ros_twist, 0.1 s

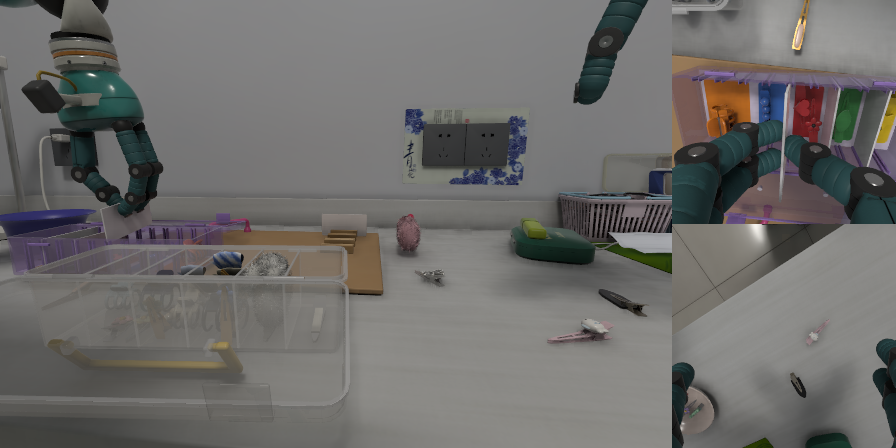R 438 -33 942, 0 0 -100, 0 100 0, 126, tips 0 -75 146, 12 74 147, -12 74 147. L 344 494 842, 13 -1 -99, -50 86 -7, 0, tips 0 8 145, 12 -7 146, -12 -7 146. Base. Head 34 10. Camera 163 52 885, 81 56 -17, 56 -83 0

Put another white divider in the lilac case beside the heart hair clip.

right_twist: {linear: {x: 0.000, y: 0.000, z: 0.000}, angular: {x: 0.00, y: 0.00, z: 0.00}}
right_gripper: {position: 0.126}
right_thumb: {thumb_x: 0.000, thumb_y: 0.000, thumb_z: 0.000}
right_index: {index_x: 0.000, index_y: 0.000, index_z: 0.000}
right_middle: {middle_x: 0.000, middle_y: 0.000, middle_z: 0.000}
left_twist: {linear: {x: 0.000, y: 0.000, z: -0.037}, angular: {x: -0.05, y: 0.07, z: 0.00}}
left_gripper: {position: 0.000}
left_thumb: {thumb_x: 0.000, thumb_y: 0.000, thumb_z: 0.000}
left_index: {index_x: 0.000, index_y: 0.000, index_z: 0.000}
left_middle: {middle_x: 0.000, middle_y: 0.000, middle_z: 0.000}
cmd_vel: {linear: {x: 0.000, y: 0.000}, angular: {z: 0.00}}
head: {pan: 0.00, tilt: 0.00}
